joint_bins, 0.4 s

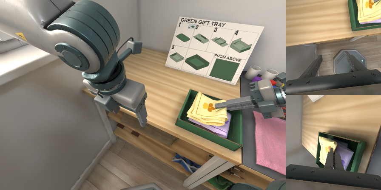R joints 106 109 -100 137 -70 55 -118, 391 -382 55, 45 56 -70, -44 -55 -71, 3. L joints 130 17 -98 137 -73 63 -102, 359 -13 132, 18 -16 -97, -63 -78 1, 90. Torso joints 497. Base. Head -10 45. Camera 133 -16 445, 70 -12 -71, -17 -98 0

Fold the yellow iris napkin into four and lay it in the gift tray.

127 129 128 127 129 128 126 0 128 128 128 128 128 128 128 180 128 128 128 128 128 128
